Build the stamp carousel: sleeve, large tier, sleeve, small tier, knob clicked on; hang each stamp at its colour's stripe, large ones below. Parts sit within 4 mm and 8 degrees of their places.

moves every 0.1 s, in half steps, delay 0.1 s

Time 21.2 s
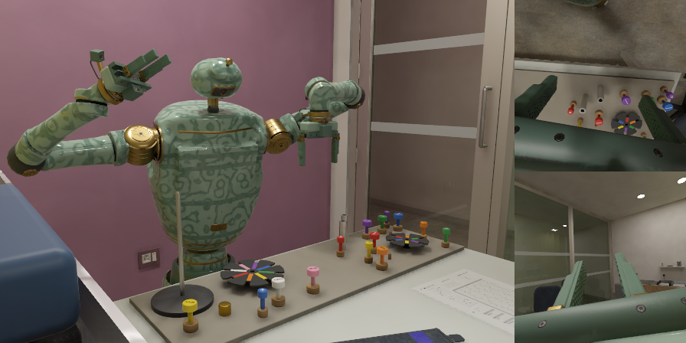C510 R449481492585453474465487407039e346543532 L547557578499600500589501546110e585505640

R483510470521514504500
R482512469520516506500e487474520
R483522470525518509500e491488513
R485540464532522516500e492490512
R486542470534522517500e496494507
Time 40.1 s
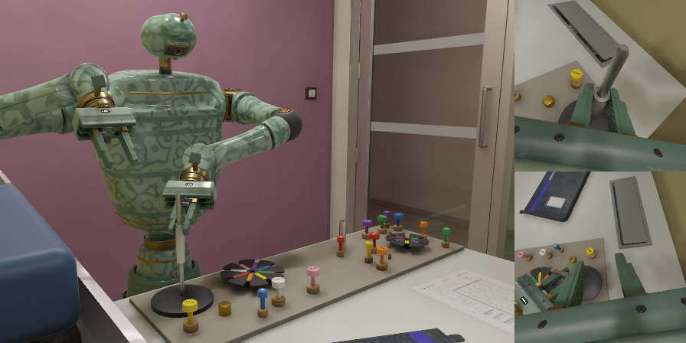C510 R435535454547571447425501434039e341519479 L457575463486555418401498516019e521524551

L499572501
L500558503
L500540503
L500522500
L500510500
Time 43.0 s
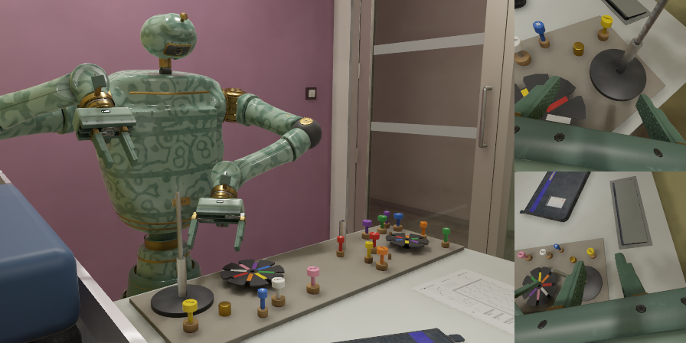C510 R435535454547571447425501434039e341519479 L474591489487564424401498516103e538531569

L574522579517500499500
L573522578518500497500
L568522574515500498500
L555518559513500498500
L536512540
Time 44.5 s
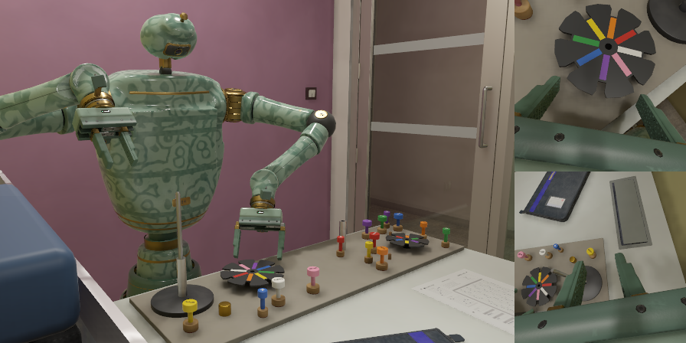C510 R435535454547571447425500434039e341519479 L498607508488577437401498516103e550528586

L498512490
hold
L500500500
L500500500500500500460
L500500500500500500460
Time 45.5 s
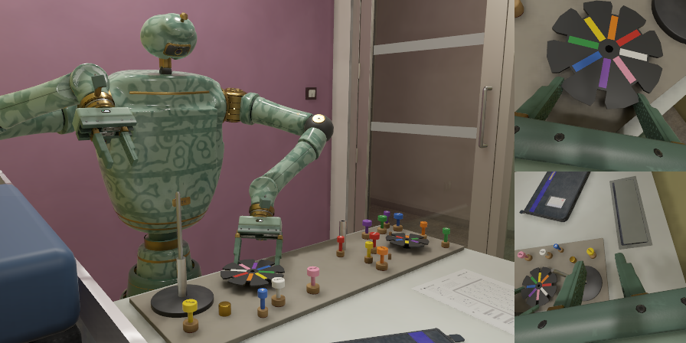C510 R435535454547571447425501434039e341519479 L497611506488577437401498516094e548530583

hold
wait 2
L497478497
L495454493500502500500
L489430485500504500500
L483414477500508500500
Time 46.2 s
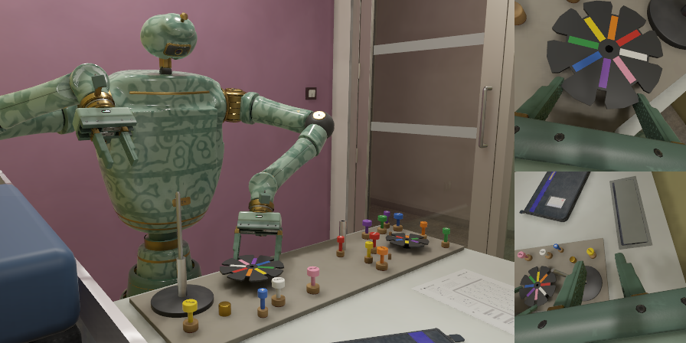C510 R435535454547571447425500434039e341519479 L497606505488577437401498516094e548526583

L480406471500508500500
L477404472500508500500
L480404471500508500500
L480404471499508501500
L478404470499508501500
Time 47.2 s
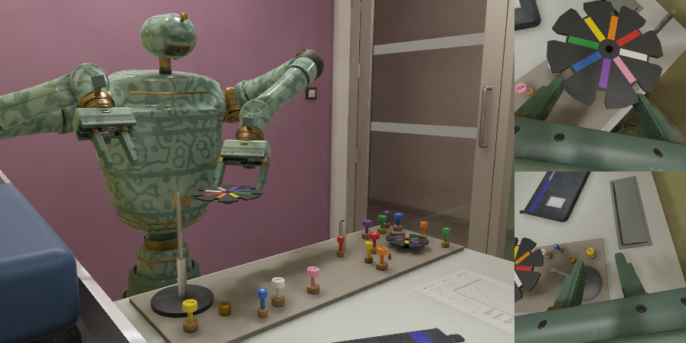C510 R435535454547571447425500434039e341519479 L486556490478577440405498531094e537480574

L495476493
L499492499499500501500
hold
hold
hold
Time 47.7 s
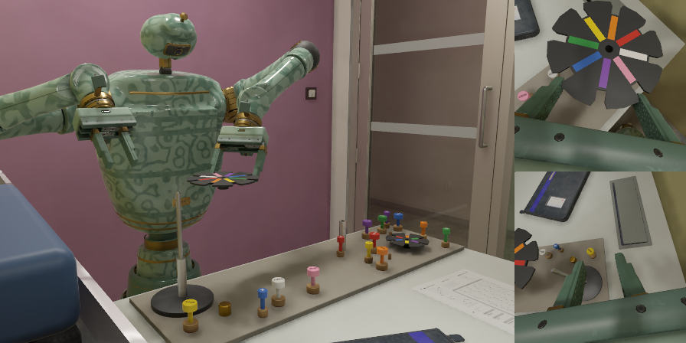C510 R435535454547571447425501434039e341519479 L485550488477576440406498533094e535476575

hold
R490496494 L487492494500502500500
R476492484 L469486486500504500500
R462490474 L449480479500506500500
R451488467501500499500 L435480474499506499500e457484464
R448488465 L430484470499508499500e451488459
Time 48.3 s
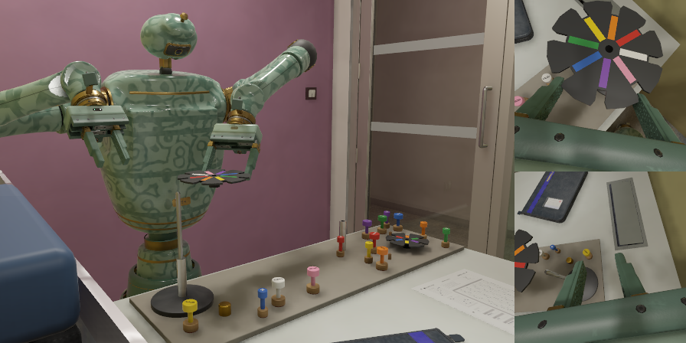C510 R431533450547570447425500434039e336517482 L479548485475577441407497535094e532475571

R497498500500500500500 L515500508499498501500e515508510
Le537510530
hold
R494500498 L497502500501500499500
hold
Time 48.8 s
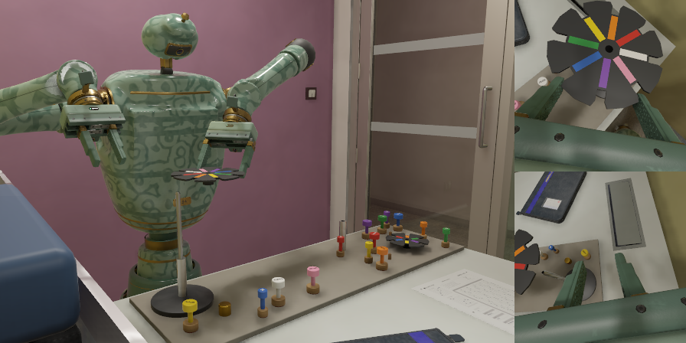C510 R431533450547571447425500434039e336517482 L477547485475576440407497536094e531474570

R499498501 L499498501
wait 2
R500500500
hold
R501500499
R516500488
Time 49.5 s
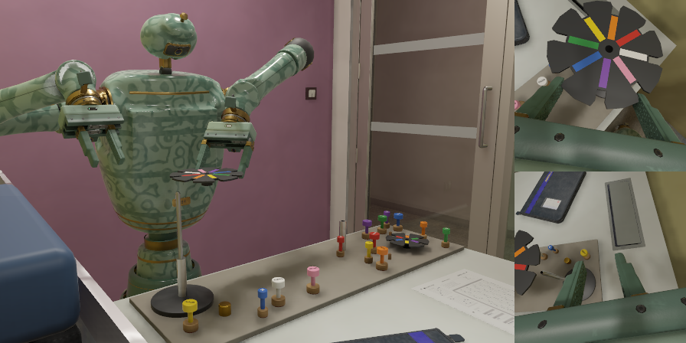C510 R430533450547571447425500434039e336517482 L477547485475577441407498536094e530474570

R534500474 L500498500
R544500448
R542500422
R523498405
R500498398
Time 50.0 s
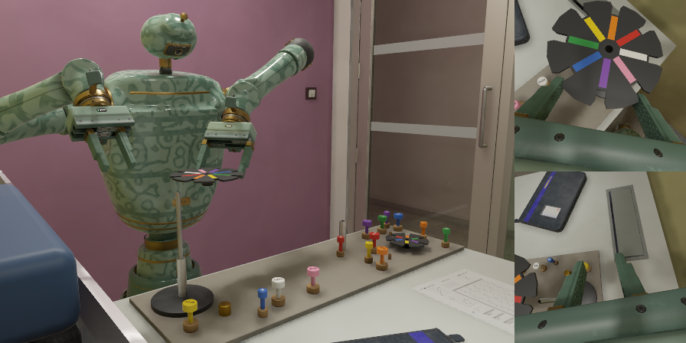C510 R440534436547571447425501434039e346521476 L477547485475577441407498536094e530474570

R488498396
R487498400
R490496421
R491496444
R494496471
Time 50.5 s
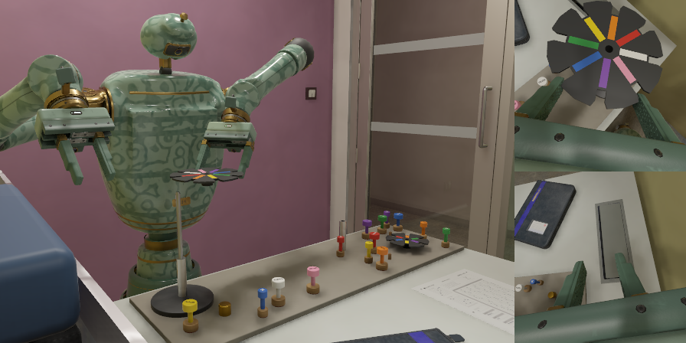C510 R438533411547571447425501434039e354523473 L477547485475577441407498536094e530474570

R497498492
hold
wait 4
R499496501
hold
hold
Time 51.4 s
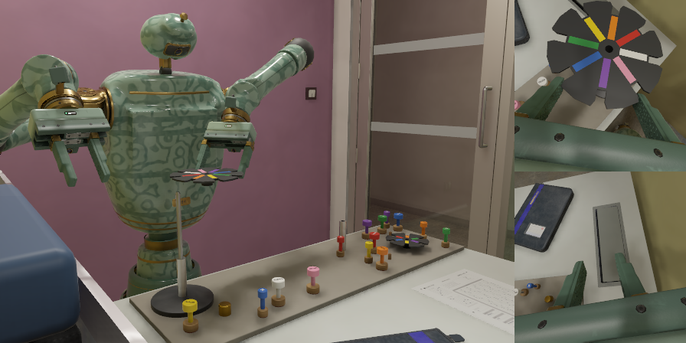C510 R437533408547570447425501434039e355523473 L477547485475577441407498536094e530474570

hold
L484490494499502501500
L469484486499504501500
L452486479499506499500
L443492476499506499500
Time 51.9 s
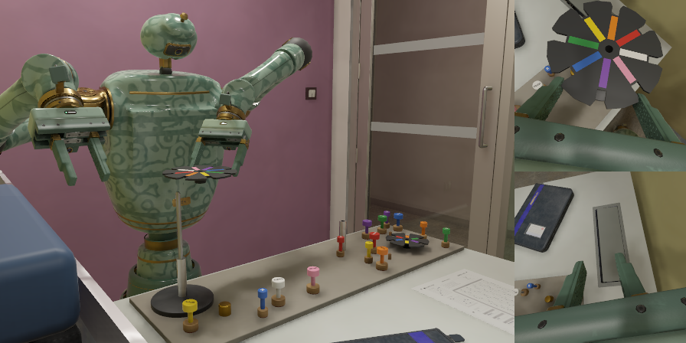C510 R437533408547570447424501434039e355523473 L472545483474576441407497537094e529474568

L449500479497504500500
L465504485497504500500
L484504494
L496500499
hold
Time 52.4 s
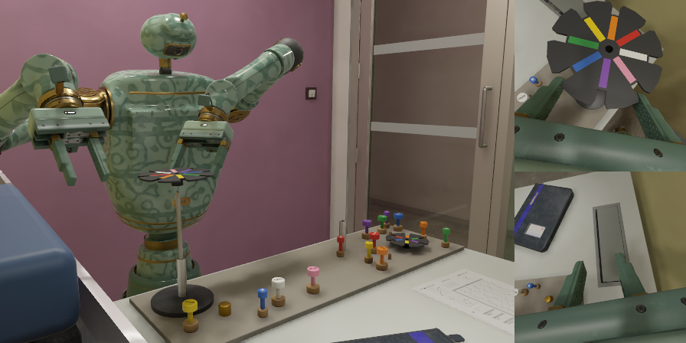C510 R437533408547570447424501434039e355523473 L463546478472576441409498541094e522475562

hold
L500508503e497496500
L500516503
L500518503
L499518501
L500516500
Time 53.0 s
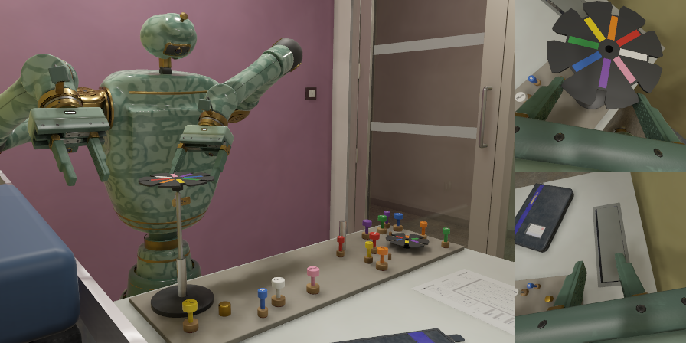C510 R437533408547570447424501434039e355523473 L463549479472576441409498541094e521476561

L500514500
L500508503
hold
hold
L500498500
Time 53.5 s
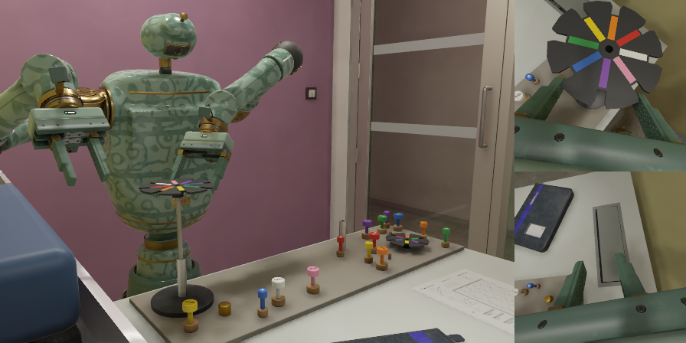C510 R437533408547570447424501434039e355523473 L463552479472576441409498541094e521478560

L500502500
L500518500
L499538499
L499556499500500500500
L500568500
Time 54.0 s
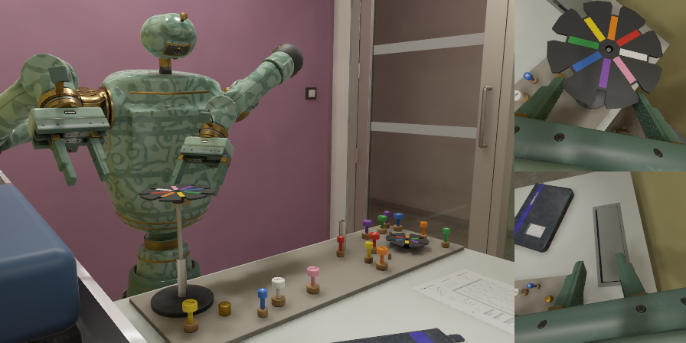C510 R437533408547570447424501434039e355523473 L463556478472576441409498541094e522481558

L500576500
L500576500
L500572500
L500566500
L499552501
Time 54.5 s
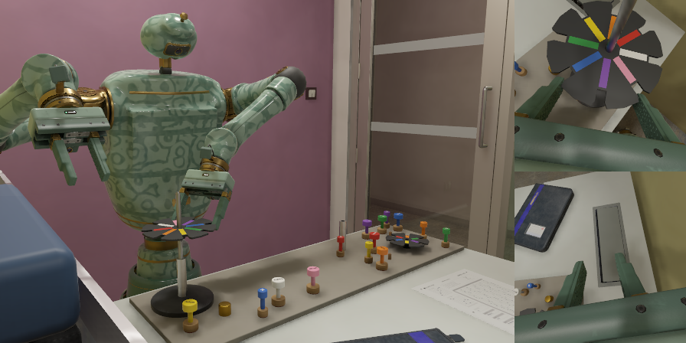C510 R437533409547570447424501434039e355523473 L463576479472576442409498541094e523497553

L499536501
L499520501
L499510501
hold
L500500500500500500510
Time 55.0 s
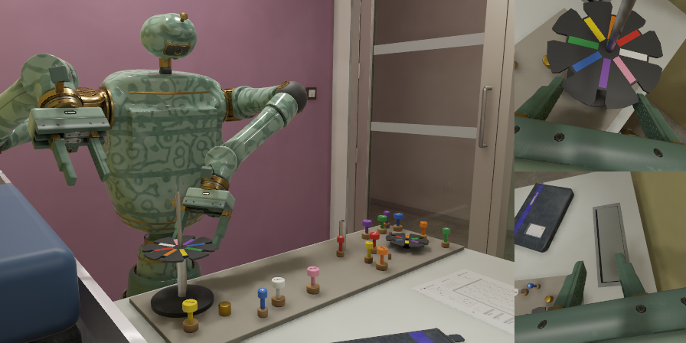C510 R437533408547570447424501434039e355523473 L463586479472576441409498541094e524505552

L500500500501500499509
hold
hold
hold
hold
L505480515
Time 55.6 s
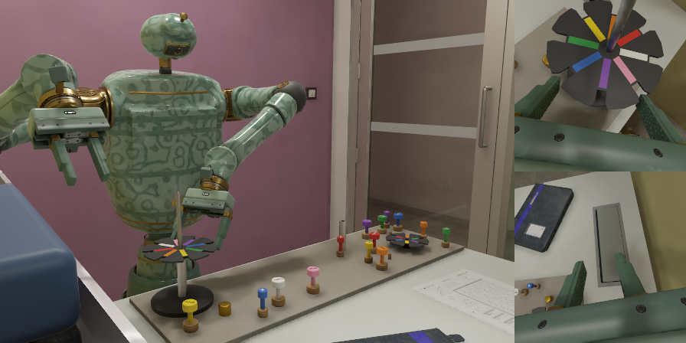C510 R437533408547570447424501434039e355523473 L463586478473577442409498541103e523505552

L514464529
L535462547497494500500
L556472560496486499500
L573488565494480500500
L585504564492476501460
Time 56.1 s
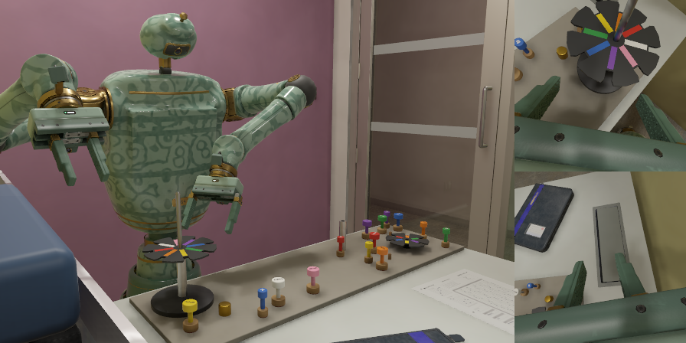C510 R437533408547570447425501434039e355523473 L470579488476576439407499536103e533501561

L590512567492474501460
L590514567493474499460
L590514567493472499471
L593514567493472499500
L593514567492472501500
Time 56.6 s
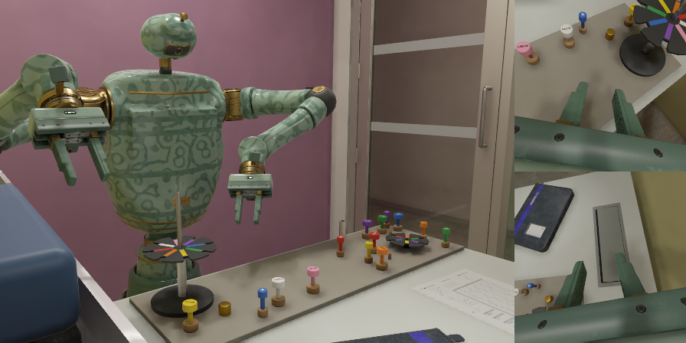C510 R437533408547570447425501434039e355523473 L494581506492571430401501513033e550510584

L590514567492474501500
L590512567493474499500
L590512567491472498500
L592512568491472498500
L593512570493472499500
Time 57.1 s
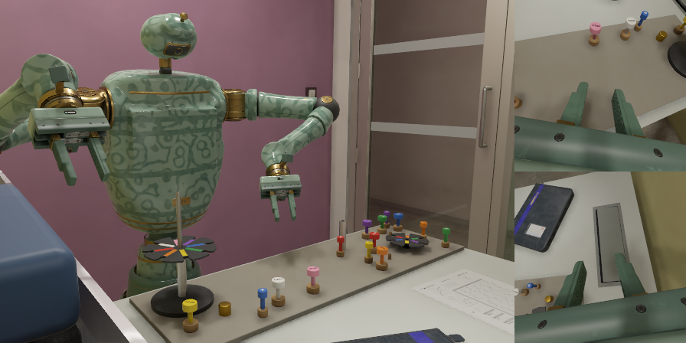C510 R437533408547570447425501434039e355523473 L520585523511565425401501487033e557517614

L593512570492472501500
L592512568490474499500
L588512567493474499500
L583510563493474499500
L567508551494480500500
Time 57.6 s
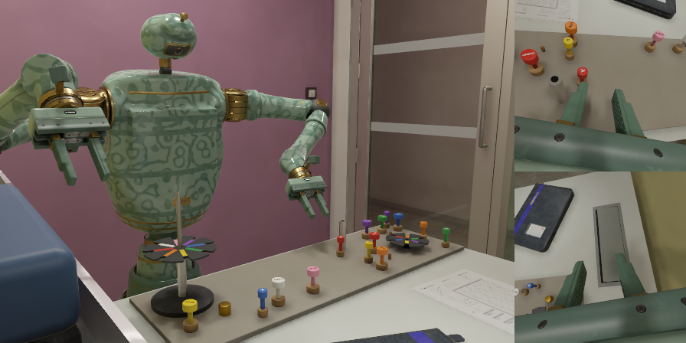C510 R437533408547570447425501434039e355523473 L545588542530559425407500462033e553519641

L546506536496486499500
L524502518
hold
hold
L500500500
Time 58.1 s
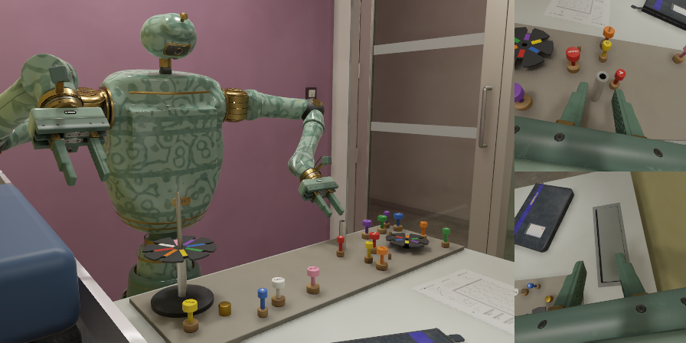C510 R437533408547570447424501434039e355523473 L556589550539557427412499452033e550518649

L501502499
L506508487
L510516474
L514524467
L516524466e516508452
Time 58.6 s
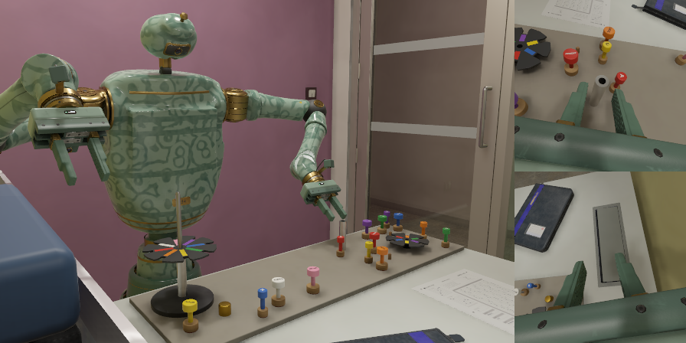C510 R437533408547570447424501434039e355523473 L558592546539557427412499452033e552519645

L514520472
L510514480
L504506490
hold
hold
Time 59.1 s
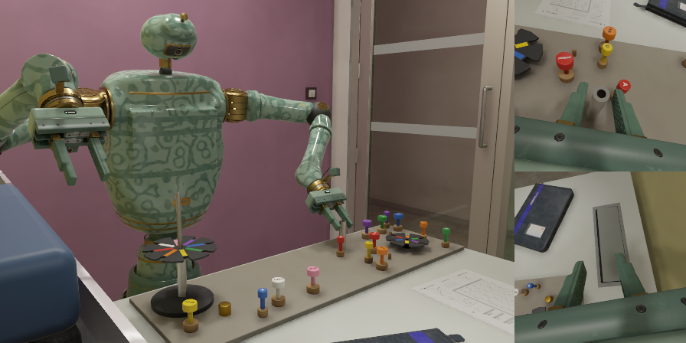C510 R437533408547570447425501434039e355523473 L561596540539557427412499452033e555521636

L499500501499500501483
hold
hold
hold
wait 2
L500478500
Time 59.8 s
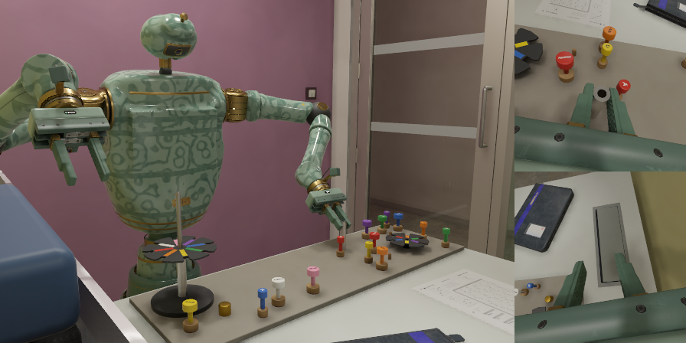C510 R437533408547570447424501434039e355523473 L561596540538557427412498452019e554521636

L494454498
L474440485500506500500
L450438466500512500500
L434440454500516500500
L423440448500520500500e510480458
